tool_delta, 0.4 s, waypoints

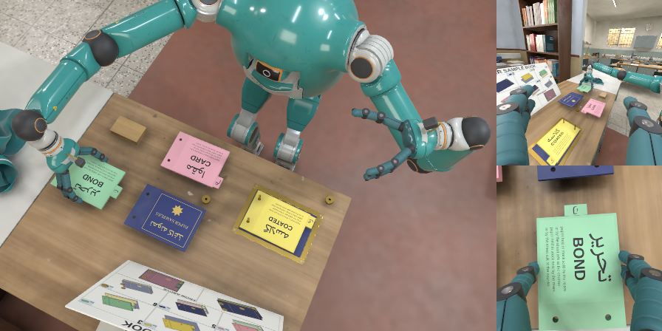R -378 1090 450, 32 93 -15, -44 0 -90, 113, tips 0 -66 147, 12 64 148, -12 64 147. L 292 812 430, -99 7 -9, -9 -1 100, 126, tips 0 75 145, 12 -74 147, -12 -74 147. Base. Camera 1127, 4 91 41, 100 -5 0

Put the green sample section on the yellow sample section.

R556487485500500500485t500528502i500479502m500478502 L500500500
